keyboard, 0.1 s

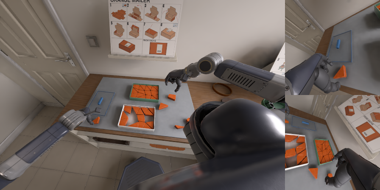R 173 407 405, -1 100 0, -62 0 78, 36, tips 15 11 124, 15 82 125, 6 44 74, -10 40 66, -22 39 60. L -338 585 285, 0 100 0, 46 0 -89, 39, tips 15 -10 124, 15 -84 125, 6 -43 74, -10 -40 66, -21 -39 59. Base. Head -27 50. Camera 669, 0 77 64, 100 0 0

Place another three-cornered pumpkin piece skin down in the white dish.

R> r1 x1 L> d1 x1
